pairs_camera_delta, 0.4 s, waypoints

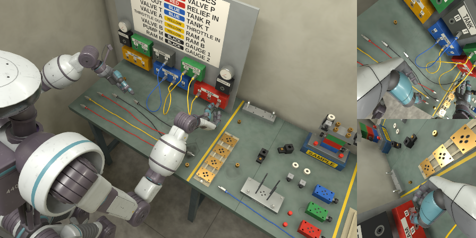R 187 -47 1458, 38 -66 65, 47 74 48, 37, tips 22 29 153, 33 87 155, 9 87 155. L -240 -140 1397, 73 68 -6, 3 -12 -99, 16, tips 22 -32 153, 23 -83 155, 9 -54 93. Base. Camera 2067, 2 -59 -80

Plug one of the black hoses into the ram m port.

R: position x=+4 y=-1 z=+12 rotation rx=-0.3 ry=+0.2 rz=-0.1 grip=+1 thumb thumb_x=+0 thumb_y=+0 thumb_z=+0 index index_x=+0 index_y=+1 index_z=+0 middle middle_x=+0 middle_y=+0 middle_z=+0 | L: position x=+0 y=-1 z=+0 grip=-1 thumb thumb_x=+0 thumb_y=+1 thumb_z=+0 index index_x=+0 index_y=+0 index_z=+0 middle middle_x=+0 middle_y=+0 middle_z=+0 | base forward=+0 left=+0 turn_left=+0.0
